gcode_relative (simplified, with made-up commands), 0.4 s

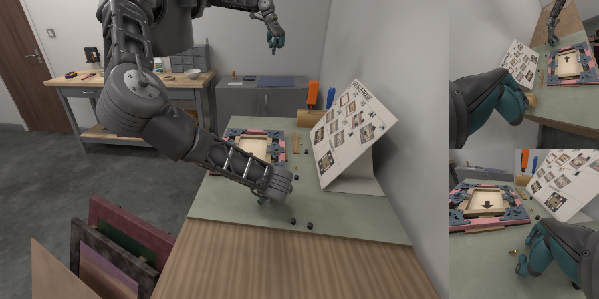R 397 -278 861, -34 23 -91, 57 82 -1, 15, tips 17 26 106, 17 68 108, 6 44 74, -10 40 66. L 380 401 1193, 0 0 -100, -58 82 0, 0, tips 21 -44 80, 17 -48 125, 6 -44 75, -10 -40 66. Base. Camera 402 -859 1392, -20 83 -52, 98 20 -5

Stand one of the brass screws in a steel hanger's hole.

T1 G91 G1 X-7.4 Y2.5 Z-2.0 A0.0 B0.0 C8.0 S11.9
T1 M100 (thumb) -0.1 0.5 0.0
T1 M100 (index) 0.3 -1.8 -0.4
T1 M100 (middle) -0.2 0.0 -0.2
T1 M100 (ring) 0.2 0.0 -0.1
